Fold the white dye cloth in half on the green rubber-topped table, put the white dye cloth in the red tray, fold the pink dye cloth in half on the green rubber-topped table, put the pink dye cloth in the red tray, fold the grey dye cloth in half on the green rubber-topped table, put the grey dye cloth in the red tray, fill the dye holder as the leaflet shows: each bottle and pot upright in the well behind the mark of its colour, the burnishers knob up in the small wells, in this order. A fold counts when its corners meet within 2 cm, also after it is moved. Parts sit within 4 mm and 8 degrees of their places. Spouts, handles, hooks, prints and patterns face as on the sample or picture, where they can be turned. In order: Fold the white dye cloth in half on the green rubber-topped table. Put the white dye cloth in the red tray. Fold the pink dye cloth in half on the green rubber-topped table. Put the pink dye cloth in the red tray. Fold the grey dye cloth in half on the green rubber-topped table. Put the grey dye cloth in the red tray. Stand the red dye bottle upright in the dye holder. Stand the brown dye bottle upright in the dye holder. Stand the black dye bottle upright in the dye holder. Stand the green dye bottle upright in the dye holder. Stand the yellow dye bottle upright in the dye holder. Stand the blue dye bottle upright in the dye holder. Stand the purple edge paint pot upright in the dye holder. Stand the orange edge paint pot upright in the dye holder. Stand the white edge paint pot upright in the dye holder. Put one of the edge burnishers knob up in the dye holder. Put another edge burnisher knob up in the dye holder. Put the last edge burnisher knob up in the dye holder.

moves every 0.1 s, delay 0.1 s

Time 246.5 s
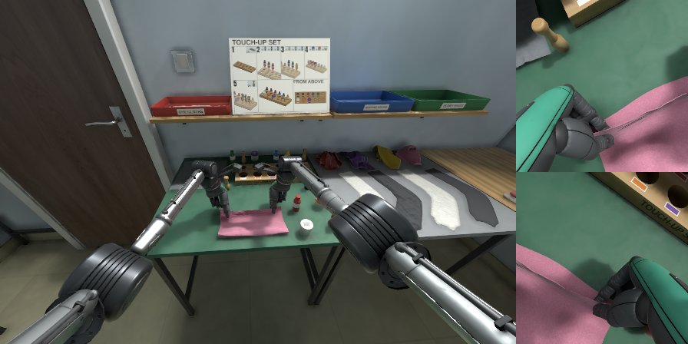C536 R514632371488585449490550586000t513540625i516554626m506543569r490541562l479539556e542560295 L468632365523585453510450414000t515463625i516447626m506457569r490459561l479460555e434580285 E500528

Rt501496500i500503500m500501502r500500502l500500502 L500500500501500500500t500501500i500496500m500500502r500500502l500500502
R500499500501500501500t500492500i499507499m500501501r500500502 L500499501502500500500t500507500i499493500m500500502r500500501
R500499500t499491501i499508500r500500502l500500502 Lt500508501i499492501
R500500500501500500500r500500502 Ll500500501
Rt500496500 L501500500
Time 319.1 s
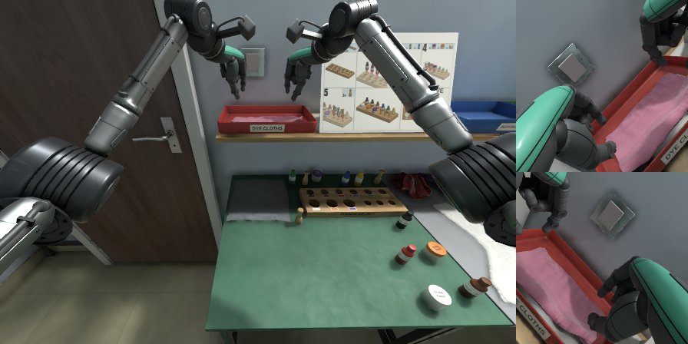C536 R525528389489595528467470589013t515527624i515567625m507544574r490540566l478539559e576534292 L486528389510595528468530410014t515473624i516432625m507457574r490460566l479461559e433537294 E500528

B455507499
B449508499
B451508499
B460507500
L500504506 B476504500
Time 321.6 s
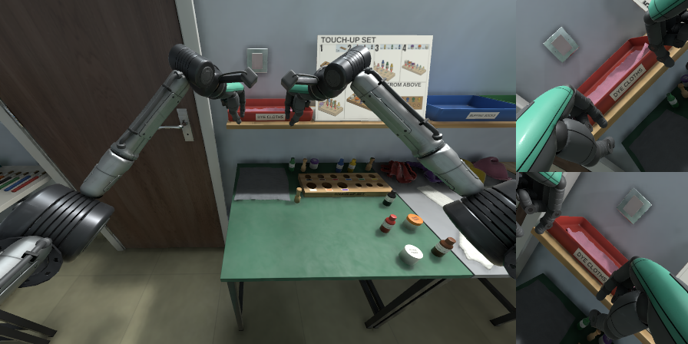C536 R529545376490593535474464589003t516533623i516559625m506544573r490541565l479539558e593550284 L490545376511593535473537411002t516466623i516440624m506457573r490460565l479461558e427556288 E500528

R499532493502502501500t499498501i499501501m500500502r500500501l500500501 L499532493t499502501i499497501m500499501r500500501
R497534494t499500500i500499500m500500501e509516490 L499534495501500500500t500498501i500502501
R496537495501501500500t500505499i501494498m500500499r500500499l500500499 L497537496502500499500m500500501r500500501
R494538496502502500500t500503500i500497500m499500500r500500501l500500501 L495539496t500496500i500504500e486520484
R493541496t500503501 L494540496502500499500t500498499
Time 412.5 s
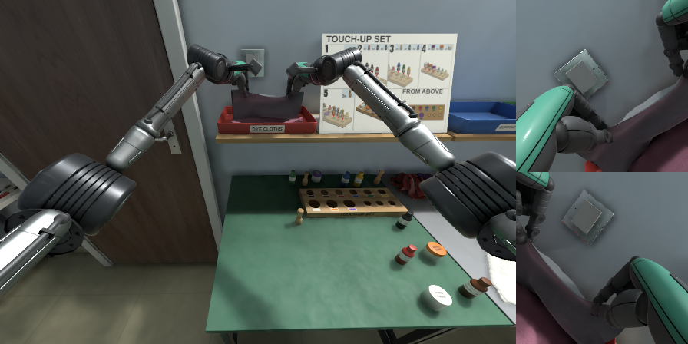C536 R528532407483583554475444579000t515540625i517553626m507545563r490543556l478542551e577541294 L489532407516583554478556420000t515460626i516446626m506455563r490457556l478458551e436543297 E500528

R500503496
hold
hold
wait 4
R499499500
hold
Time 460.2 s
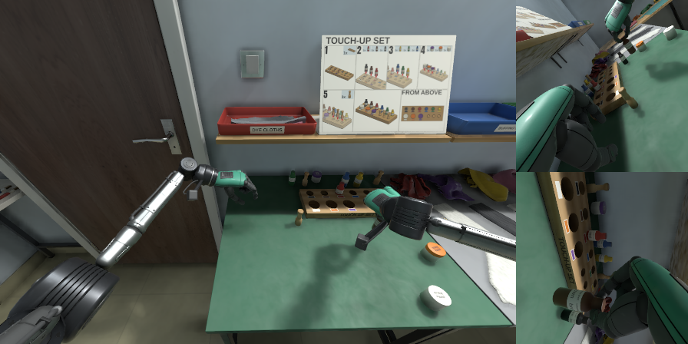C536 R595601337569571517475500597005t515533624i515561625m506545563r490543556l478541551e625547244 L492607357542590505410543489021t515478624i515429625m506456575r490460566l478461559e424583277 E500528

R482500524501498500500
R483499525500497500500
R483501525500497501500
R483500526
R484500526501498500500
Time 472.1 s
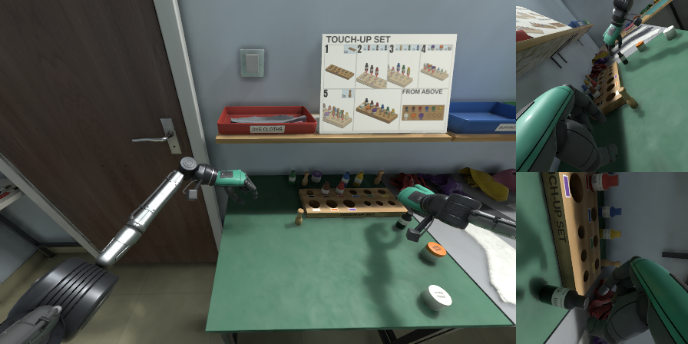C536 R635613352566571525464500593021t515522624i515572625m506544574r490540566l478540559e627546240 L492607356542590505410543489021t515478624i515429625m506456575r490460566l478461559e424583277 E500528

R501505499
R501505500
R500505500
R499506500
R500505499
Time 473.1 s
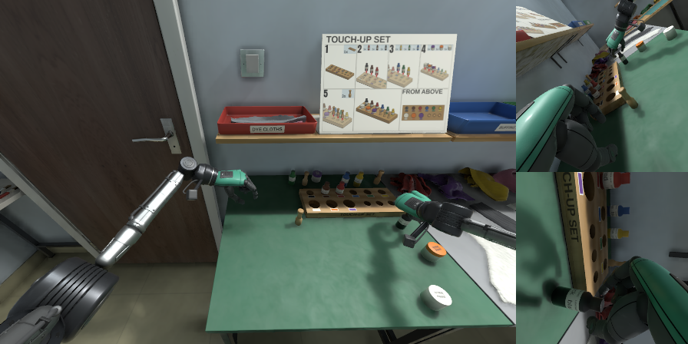C536 R636619351566571526464500593021t515522624i515572625m506544574r490540566l478540559e626548241 L492607356542590505410543489021t515478624i515429625m506456575r490460566l478461559e424583277 E500528

hold
Ri500499500
Rt500506500i500494500
Rt500511500i501488500
Rt500511500i501488500
Rt500509500i500494500
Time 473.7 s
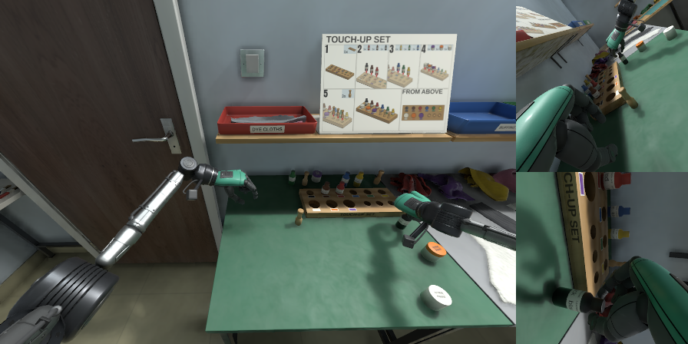C536 R635619351566571526464500593007t515530624i515562626m506544574r490540566l478540559e626548241 L492607356542590505410543489021t515478624i515429625m506456575r490460566l478461559e424583277 E500528

Rt500498500i500497500
Rt501505498i501492497m500500499r500500499
Rt502512496i503485495m500500497r500500497l501500498
Rt502518494i503483493
Rm500500497r500500497l501501497
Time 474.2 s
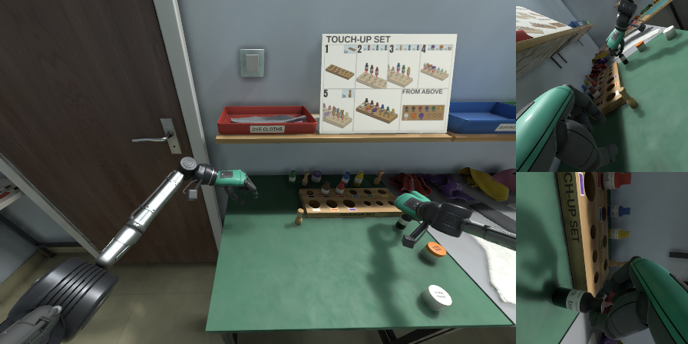C536 R636619351566571526464499593005t515531624i516559625m507544572r490540564l479540558e626548241 L492607356542590505410543489021t515478624i515429625m506456575r490460566l478461559e424583277 E500528

Rt502518494i503484494m500500497r500500497
Ri503484494m500500497l501500498
Rm500500497r500500497l500500498
R500500500m500500497l500500498
hold
Rm500500497r500501497l500501498
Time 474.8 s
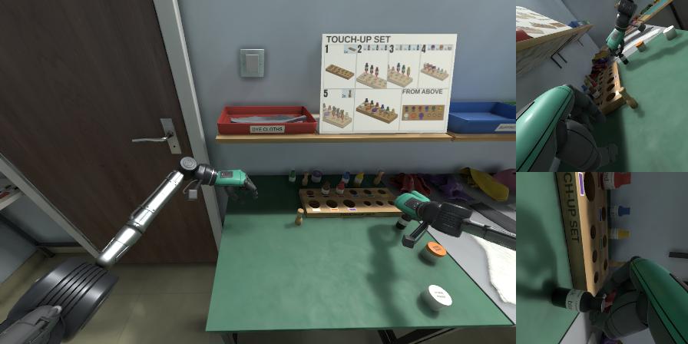C536 R636619351566571526464499593004t515532624i517559625m507544567r490540559l479540554e626548241 L492607356542590505410543489021t515478624i515429625m506456575r490460566l478461559e424583277 E500528

R500498500
R500495499m500500497l500501498
R500489499
R499482499m500501498r500501499
R498477499
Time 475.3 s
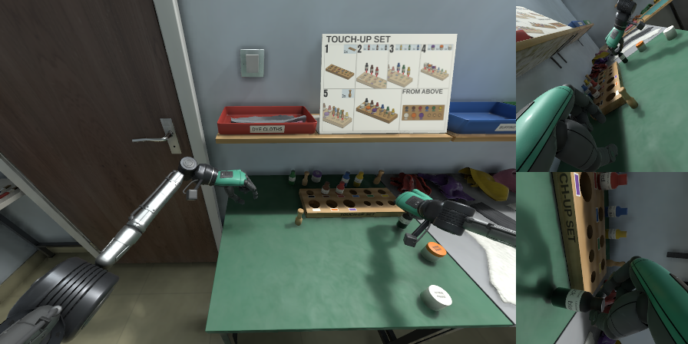C536 R635615351566571526464499593005t515532624i517559625m507544563r490541557l478542551e627547240 L492607356542590505410543489021t515478624i515429625m506456575r490460566l478461559e423583277 E500528

R497474499
R495478500r500502499
R493486500
R489493502
R485495504
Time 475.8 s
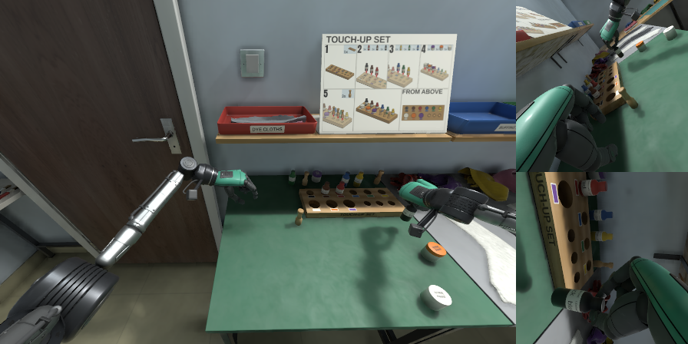C536 R632606351566571526464499593005t515532624i517559625m507545563r490543556l478542551e627544238 L492607356542590505410543489021t515478624i515429625m506456575r490460566l478461559e424583277 E500528

R480496506
R476497507
R473497509500501500500e496503514
R470497510
R467497511
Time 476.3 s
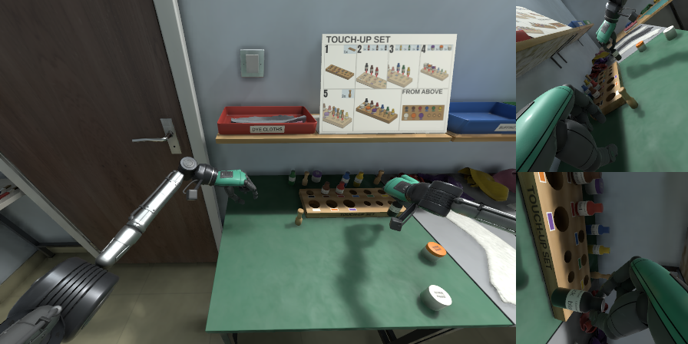C536 R621604355566571525465499594005t515532624i517559625m507545563r490543556l478542551e626546243 L492607356542590505410543489021t515478624i515429625m506456575r490460566l478461559e424583277 E500528

R466499511
R466498512
R466498512
R467498511
R469499511
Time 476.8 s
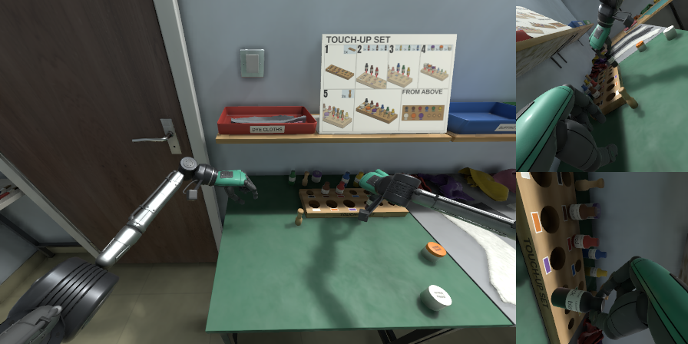C536 R601604362566571525465500594005t515532624i517559625m507545563r490543556l478542551e620552255 L492607356542590505410543489021t515478624i515429625m506456575r490460566l478461559e424583277 E500528

R470499511
R471499510
R471499509
R470500509
R468500509500499501500e484504519
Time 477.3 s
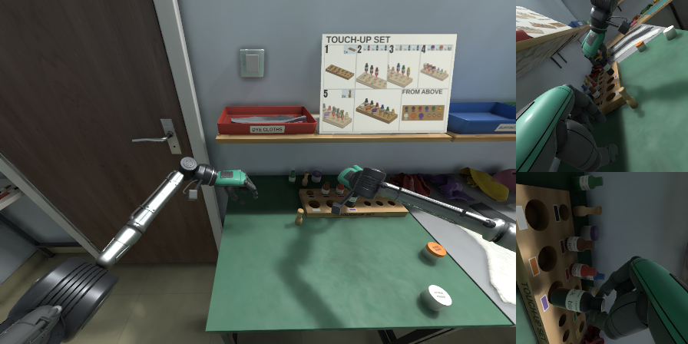C536 R586604367566571525465500594005t515532624i517559625m507545563r490543556l478542551e613556265 L492607356542590505410543489021t515478624i515429625m506456575r490460566l478461559e424583277 E500528

R467500509e483503519
R469499509500500501500e482504519
R470500509e481505518
R472499510500500501500
R473499511
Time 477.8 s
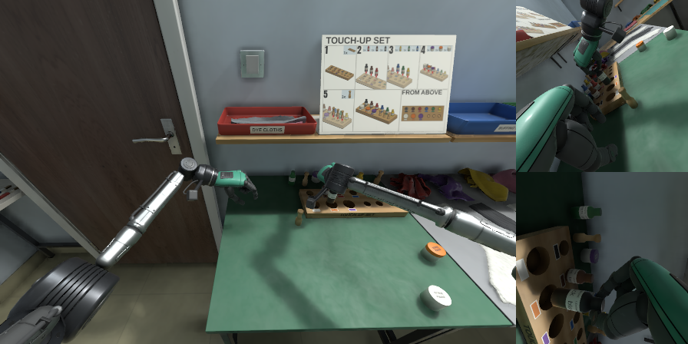C536 R570604373565572525465499594005t515532624i517559625m507545563r490543556l478542551e603558275 L492607357542590505410543489021t515478624i515429625m506456575r490460566l478461559e424582277 E500528

R477500512500500501500
R481500513500500501500
R486501515
R489503518
R493505519t503518494
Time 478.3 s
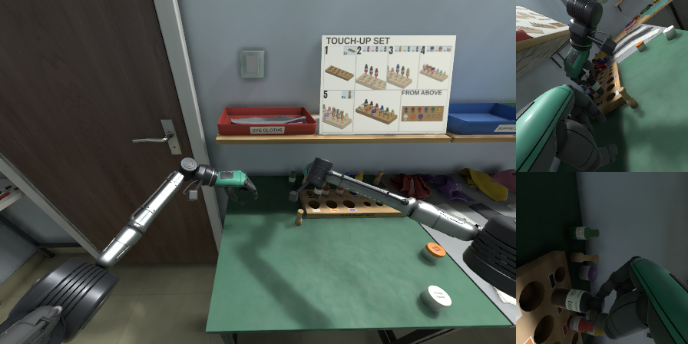C536 R560605380564573524465499594005t515532624i517559625m507545563r490543556l478542551e594560282 L492608357542590505410543489021t515478624i515429625m506456575r490460566l478461559e424583277 E500528

R495507520
R497507518
R497506515
R499504510
R499502507
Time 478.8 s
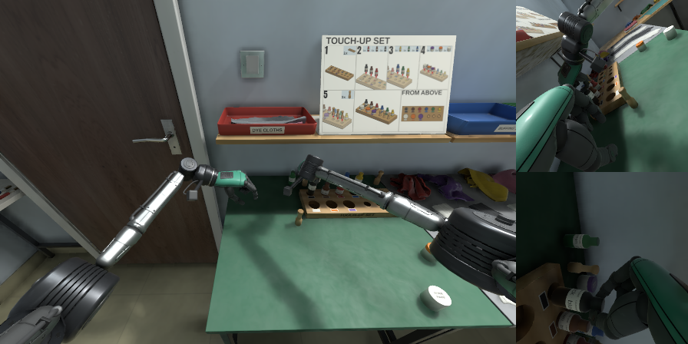C536 R558609389564573524465499594005t516532624i517559625m507545563r490543556l478542551e585561286 L492608357542590505410543489021t515478624i515429625m506456575r490460566l478461559e424583277 E500528

hold
hold
hold
R500500500
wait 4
R501500500
R501501500499500500500
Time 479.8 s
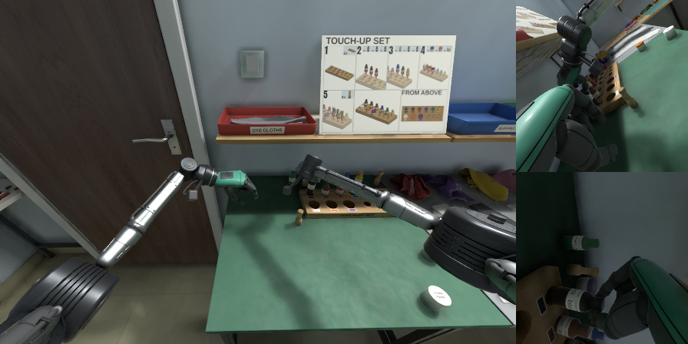C536 R558609390564573525465499594005t516532624i517559625m507545563r490543556l478542551e585561287 L492608357542590505410543489021t515478624i515429625m506456575r490460566l478461559e424583277 E500528

R501502500
R500503500499500500500
R500504500
R500505499
R501505499
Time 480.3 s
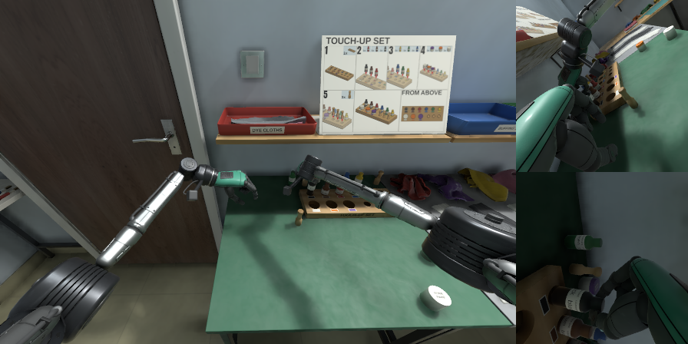C536 R559611390564573524465500594005t516532624i517559625m507545563r490543556l478542551e584562287 L492608357542590505410543489021t515478624i515429625m506456575r490460566l478461559e424583277 E500528

R501505500
R500505500
R499505499
R500505499
R500505500
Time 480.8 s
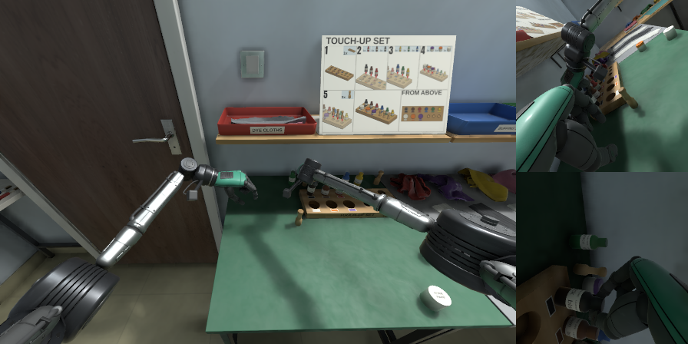C536 R559614390564573524465501594005t516532624i517559625m507545563r490543556l478542551e583563286 L492608357542590505410543489021t515478624i515429625m506456575r490460566l478461559e424583277 E500528

R500505500
R500505500
R500504500
R499503499
R499502499
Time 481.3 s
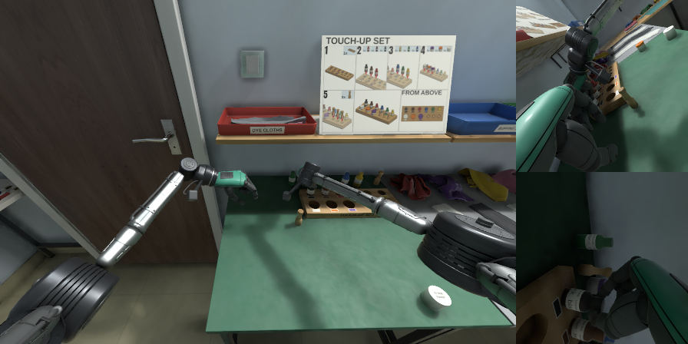C536 R559617390564573524465501594005t516532624i517559625m507545563r490543556l478542551e582564286 L492608357542590505410543489021t515478624i515429625m506456575r490460566l478461559e424583277 E500528

Re500497502
R500501500
R501501500
hold
R500500500
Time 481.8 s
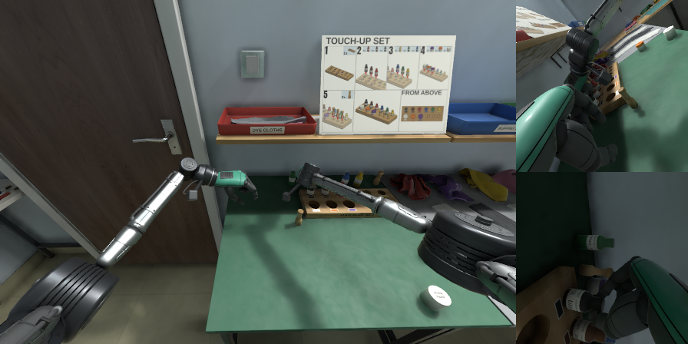C536 R559617390564573524465500594005t516532624i517559625m507545563r490543556l478542551e583563287 L492608357542590505410543489021t515478624i515429625m506456575r490460566l478461559e424583277 E500528

hold
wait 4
Rt501513496i501489496
Rt500504499i500497499
Rt500499500i500501500
Rt500498500
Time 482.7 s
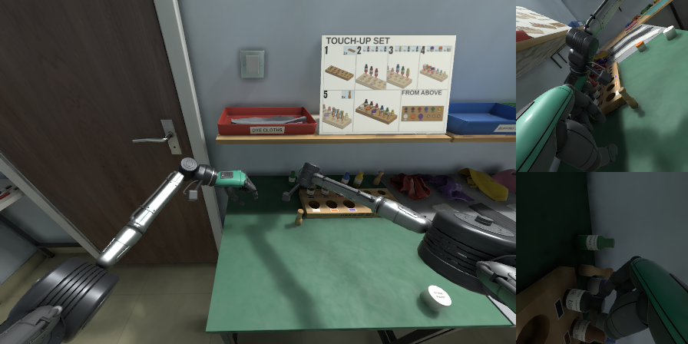C536 R559617390564573524465500594005t516532624i516560625m507545563r490543556l478542551e583563287 L492608357542590505410543489021t515478624i515429625m506456575r490460566l478461559e424583277 E500528

Rt500498500i500501500
Rt501498500i500502500
Rt501494500i500508500m500500502r500499502l500499501
Rt500493500i499509500m500499505r500498504
Rm500499506r500497505l501498505
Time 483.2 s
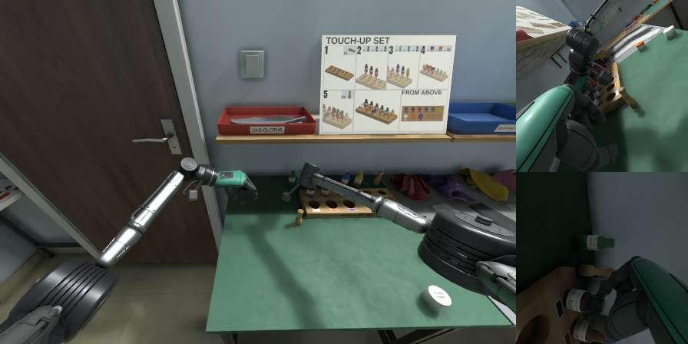C536 R559617390564573524465501594014t516526624i516565625m507545563r490543557l478541552e582563287 L492608357542590505410543489021t515478624i515429625m506456575r490460566l478461559e424583277 E500528

Ri499504500m500500506r500498506l501499504
Rm500500506r500500504
Rm499499505r500500502l500500502
Rm499500502r500500502
Rm500500502l500500502
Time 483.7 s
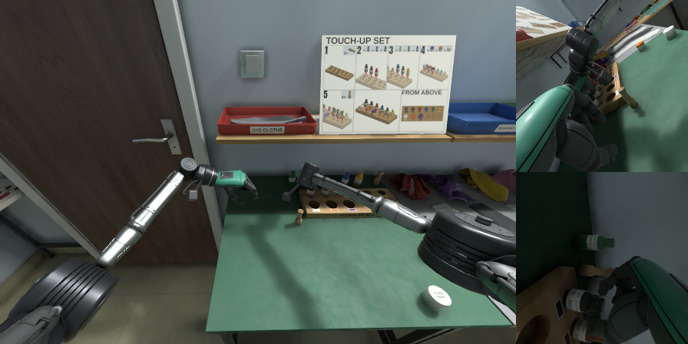C536 R559617390564573524465500594020t516522624i515571625m506544573r490540564l478540557e582563287 L492608357542590505410543489021t515478624i515429625m506456575r490460566l478461559e424583277 E500528

Rr500500502
Rr500500502l500500502
R500497499
R500494499
R500489499
R499486499
R498484499
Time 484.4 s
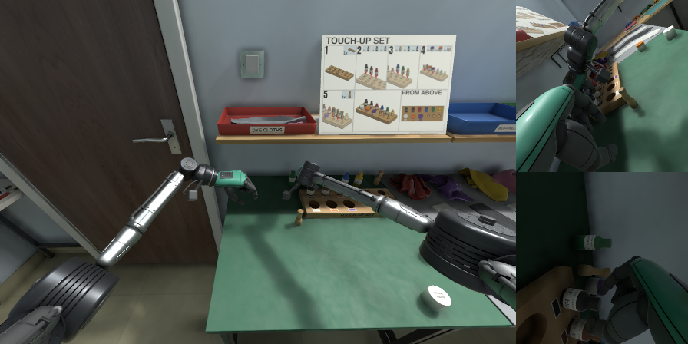C536 R559614390564573524465500594020t516522624i515572625m507544574r490540566l478539559e584562287 L492608357542590505410543489021t515478624i515429625m506456575r490460566l478461559e424583277 E500528

R496485499500498500500
R493490500500494499500
R490495500501491499500
R487497501501489499500
R485498502501489499500
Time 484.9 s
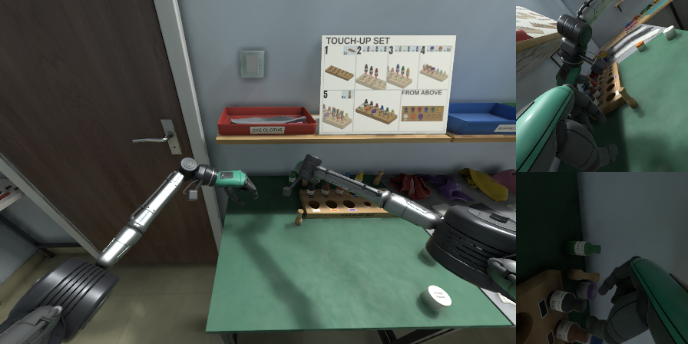C536 R555609390562572530456500590020t516522624i515572625m507544574r490540566l478539559e586561286 L492608357542590505410543489021t515478624i515429625m506456575r490460566l478461559e424583277 E500528

R484498503500490499500
R484499503500491499500t500499500i500501500
R486499503501493499500
R489500502501495500500
R492500501500496500500
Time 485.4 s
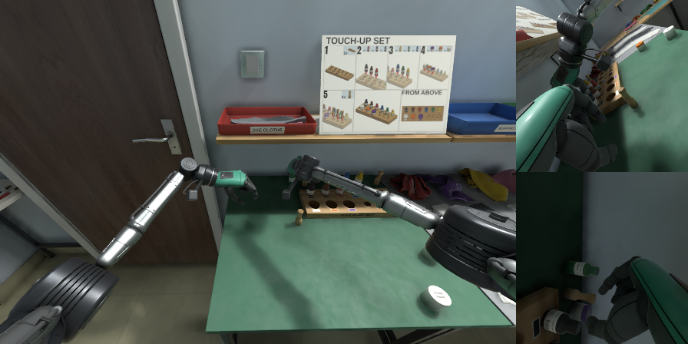C536 R547608392558571541442500582021t515522624i515572625m507544574r490540566l478539559e584561287 L492608357542590505410543489021t515478624i515429625m506456575r490460566l478461559e424583277 E500528

R495499501
hold
hold
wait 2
L500499500
R500499500e504502502 L500498500e498506501
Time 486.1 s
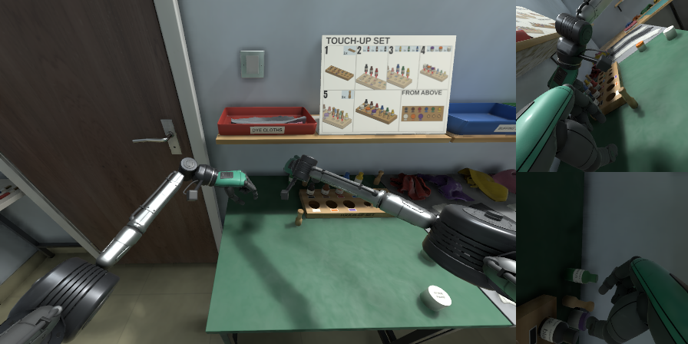C536 R545608393557571542440501580022t515521624i515573625m507544574r490540566l478539559e584561287 L492608357542590505410543489021t515478624i515429625m506456575r490460566l478461559e424583277 E500528

Re506505503 Le496510502
R501499500e507509503 Le495513503
Re508509503 L500498500e495513504
Re508511504 Le494516505
Re508513505 L500498499e494518506
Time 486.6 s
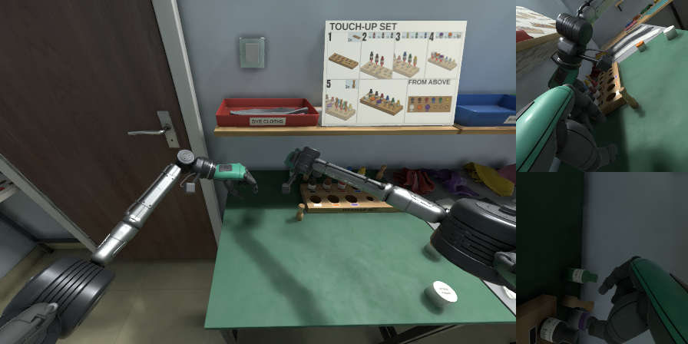C537 R546605392557571542440500580022t515521624i515573625m507544574r490540566l478539559e587561287 L493605356542590505410543489021t515478624i515429625m506456575r490460566l478461559e423585277 E500528

R499498500e508515505 Le494519507
Re508516506 Le494520508
Re508517506 Le494521509
Re508517507 L500498499e495521510
Re508517507 Le495521510
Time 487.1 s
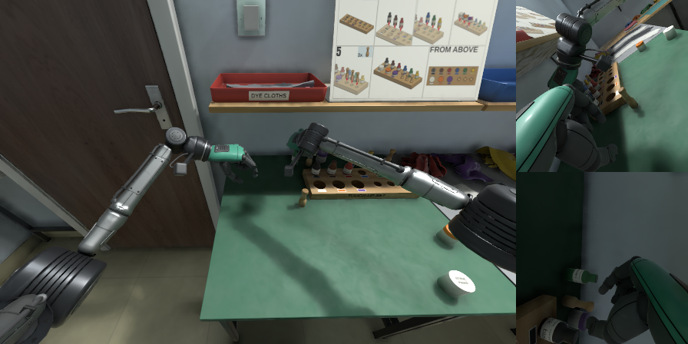C540 R543590386556571542440500580022t515521624i515573625m507544574r490540566l478539559e590556286 L491590349542590505410543488021t515478624i515429625m506456575r490460566l478461559e417583275 E500528

Re506517508 Le496521511
Re506519508 Le497521512
Re506519508 L501499499e497521512
Re505519508 Le497520513
R500499500e505518508 L500500500e497519513
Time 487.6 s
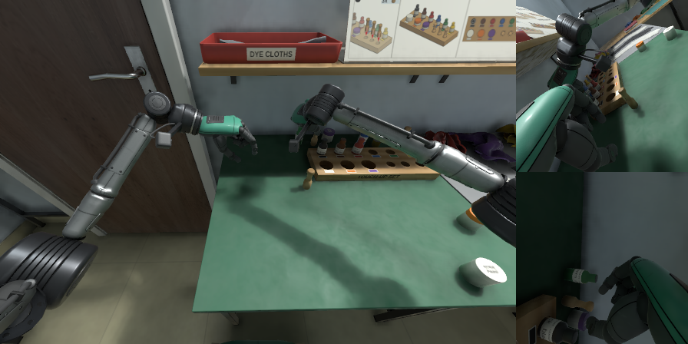C546 R548579376557571541441500581022t515521624i515573625m507544574r490540566l478539559e595555279 L495579340542590504410543490021t515478624i515429625m506456575r490460566l478461559e417583274 E500528

Re504516507 Le498517512
Re503514506 L500500499e498515510
R500499499e502511505 Le499511508
R500501499e501509504 L500500499e500509506
Re501506503 L500501500e500506505
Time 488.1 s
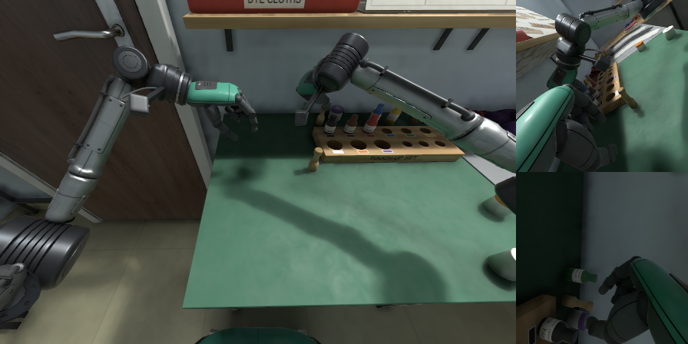C548 R544557367556571542440500580022t515521624i515573625m507544574r490540566l478539559e595540275 L491556331542590505410543489021t515478624i515429625m506456575r490460566l478461559e414568268 E500528

R500501500 Le500504503
hold
hold
hold
hold
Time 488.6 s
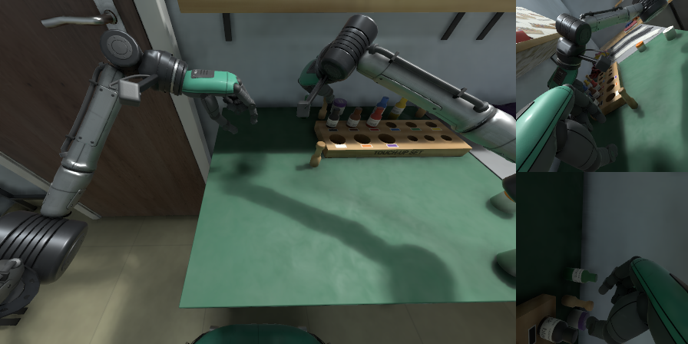C550 R542556368556571542440500580022t515521624i515573625m507544574r490540566l478539559e593540276 L489556332542590505410543489021t515478624i515429625m506456575r490460566l478461559e412568269 E500528

hold
E495498
E476493
E446484
E417477
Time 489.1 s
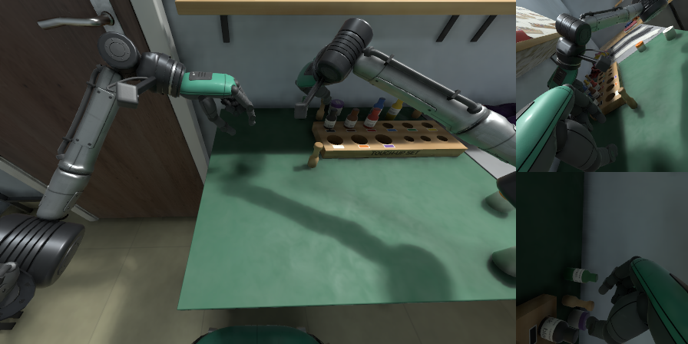C549 R541557368556571543439500579022t515521624i515573625m507544574r490540566l478539559e592540277 L488556332542590506410543488021t515478624i515429625m506456575r490460566l478461559e412568269 E497527

E404473
E412475
E440483
hold
hold
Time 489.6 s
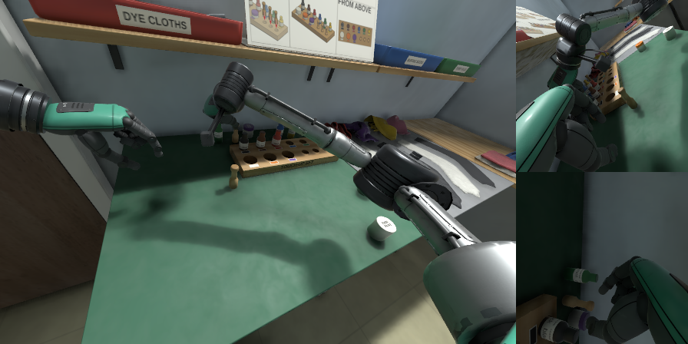C540 R483559375537571560414500552022t515521624i515573625m507544574r490540566l478539559e564543309 L448559322537590521421543456021t515478624i515429625m506456575r490460566l478461559e400571235 E473520

hold
hold
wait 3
R499500501
R498500502500499500500
R498500503
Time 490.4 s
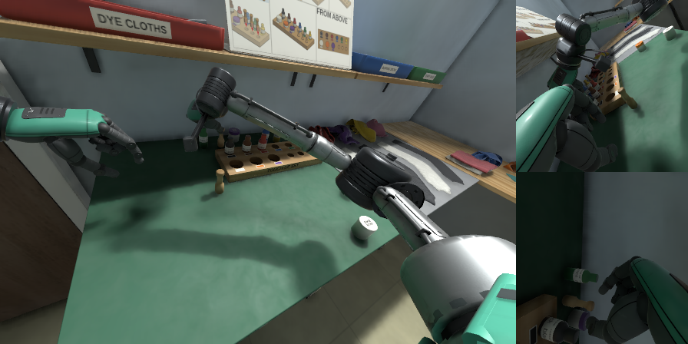C538 R478559374532571562411500546022t515521624i515573625m507544574r490540566l478539559e563542314 L446558319536590523424543451021t515478624i515429625m506456575r490460566l478461559e404570229 E472520

R498500504501499500500
R497500504501499500500
R497500504500498500500
R497500505
R497500505500499500500
